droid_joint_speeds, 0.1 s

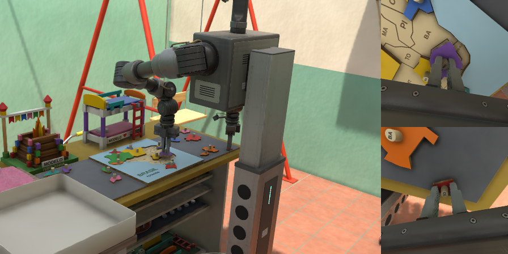R joints 61 48 -121 133 -60 -49 -44, 226 -300 32, 0 0 -100, 50 -87 0, 21. L joints 73 -1 -114 97 -68 -19 115, 375 15 45, 0 0 -100, -95 -31 0, 11. Torso joints 814. Base. Camera -888 1477 798, 58 -75 -31, -78 -63 7

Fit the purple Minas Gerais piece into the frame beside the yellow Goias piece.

[0.01, -0.01, 0.00, -0.01, -0.01, 0.02, 0.01, 0.81, -0.05, 0.18, 0.05, 0.18, 0.15, -0.21, 0.13, 1.00, 0.001, 0.000, 0.000, 0.00]
